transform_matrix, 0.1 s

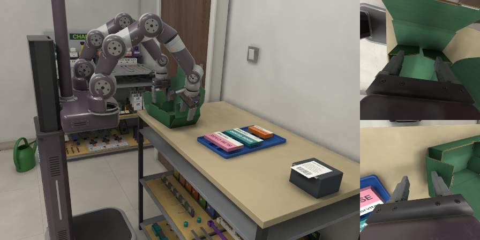R 444 -210 99, 8 37 -92, -11 92 37, 56. L 452 101 83, 1 1 -100, 100 6 1, 77. Base. Camera -222 -1365 544, 45 83 -34, 88 -47 4
right matrix: -0.991 -0.113 0.078 0.444 -0.076 0.924 0.375 -0.210 -0.115 0.365 -0.924 0.099; gripper: 0.056
left matrix: -0.058 0.998 0.012 0.452 0.998 0.058 0.005 0.101 0.004 0.012 -1.000 0.083; gripper: 0.077
base: 0.000 0.000 0.000

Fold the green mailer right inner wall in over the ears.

right matrix: -0.990 -0.114 0.078 0.442 -0.076 0.920 0.384 -0.171 -0.116 0.375 -0.920 0.102
left matrix: -0.056 0.998 0.002 0.453 0.998 0.056 0.003 0.101 0.002 0.002 -1.000 0.074; gripper: 0.078
